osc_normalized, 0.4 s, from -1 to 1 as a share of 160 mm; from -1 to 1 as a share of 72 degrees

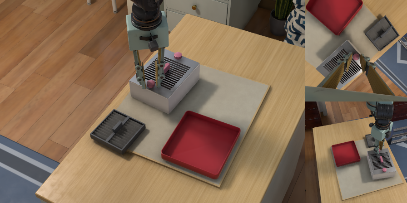R 809 -292 919, 0 0 -100, -60 80 0, 35. Camera -131 -905 2001, 58 37 -73, 50 -86 -5

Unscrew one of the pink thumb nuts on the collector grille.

[-0.002, 0.001, 0.001, 0.000, 0.000, -0.007, 0.76]
